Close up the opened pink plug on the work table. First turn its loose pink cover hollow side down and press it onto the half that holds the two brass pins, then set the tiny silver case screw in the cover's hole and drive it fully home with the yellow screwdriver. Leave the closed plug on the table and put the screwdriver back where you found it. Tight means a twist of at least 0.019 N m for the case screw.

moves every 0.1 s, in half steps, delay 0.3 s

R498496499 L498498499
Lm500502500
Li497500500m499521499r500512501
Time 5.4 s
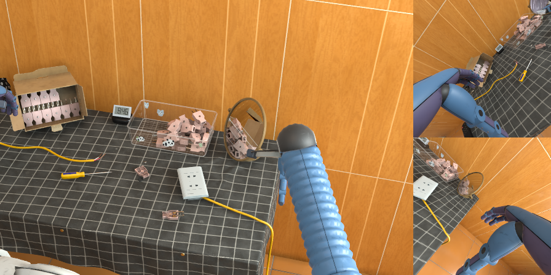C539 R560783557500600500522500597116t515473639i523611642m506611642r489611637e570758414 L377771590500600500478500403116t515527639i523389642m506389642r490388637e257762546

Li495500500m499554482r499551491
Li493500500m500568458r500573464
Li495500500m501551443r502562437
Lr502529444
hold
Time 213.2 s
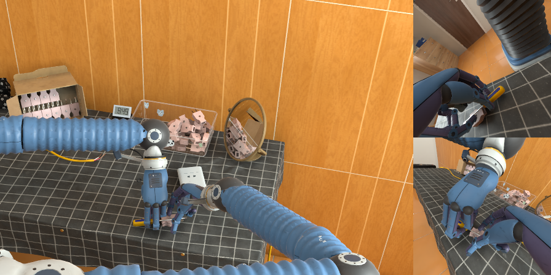C539 R490823559451587491474495597027t516511644i515572642m506534582r492524571e572734439 L475825561500600500487500599011t514473645i524446642m506448642r491464558e358758562

hold
hold
hold
L498496499
hold
hold
L497496501
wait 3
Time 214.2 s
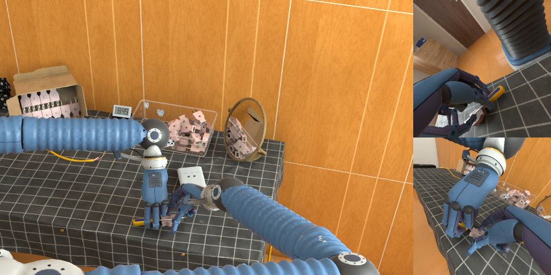C539 R490823559451587491474495597027t516511644i515572642m506534582r492524571e572734439 L475825561500600500487500599011t514473645i524446642m506448642r491464558e357758562

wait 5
L500496500
Lt505472497i496518491
L498496499
Le510494498
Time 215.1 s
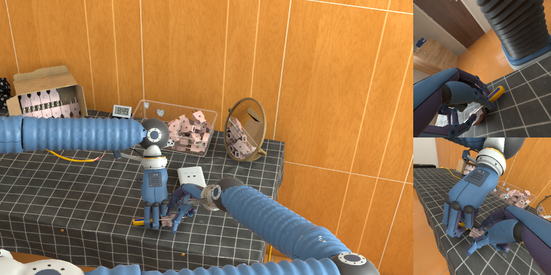C539 R490823559451587491474495597027t516511644i515572642m506534582r492524571e572734439 L475825562500600500487500599011t514473645i524446642m506448642r491464558e357758562

hold
hold
hold
hold
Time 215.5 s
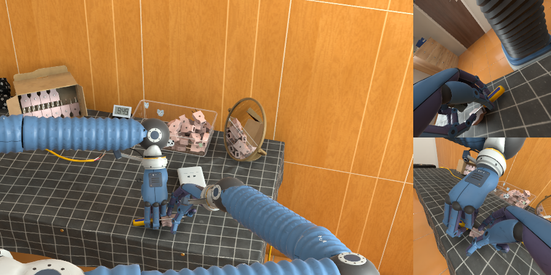C539 R490823560451587491474495597027t516511644i515572642m506534582r492524571e572734439 L475825562500600500487500599011t514473645i524446642m506448642r491464558e358758562

R498496499
L498496499
hold
hold
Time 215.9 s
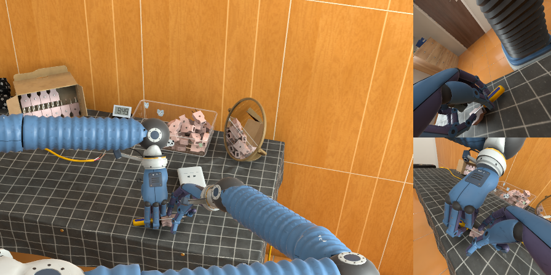C539 R490823560451587491474495597027t516511644i515572642m506534582r492524571e572734439 L475825562500600500487500599011t515473645i524446642m506448642r491464558e358757562

hold
hold
L497496501
hold
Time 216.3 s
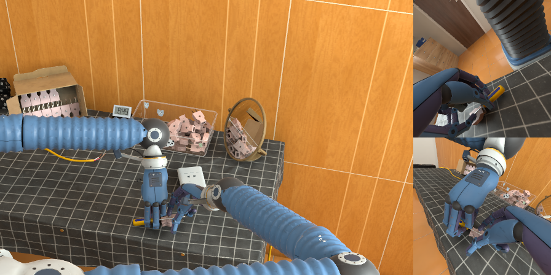C539 R490823560451587491474495597027t516511644i515572642m506534582r492524571e572734439 L475825562500600500487500599011t515473645i524446642m506448642r491464558e358757562

hold
hold
hold
hold
